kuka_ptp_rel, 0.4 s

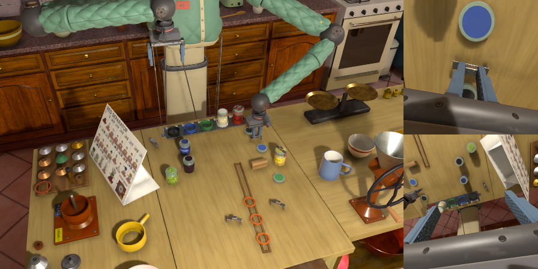R joints 96 53 -82 125 -80 98 -107, 613 -190 578, 0 0 -100, 0 -100 0, 110. L joints 54 56 -99 116 52 -67 73, 525 254 40, 0 0 -100, 5 -100 0, 20. Torso joints 941. Base. Camera 1899 -335 1297, -74 16 -65, 22 98 0

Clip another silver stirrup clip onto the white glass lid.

L: PTP_REL {A1 0.74, A2 0.76, A3 0.64, A4 1.99, A5 0.70, A6 -1.49, A7 0.36}
L: GRIP(0.0)
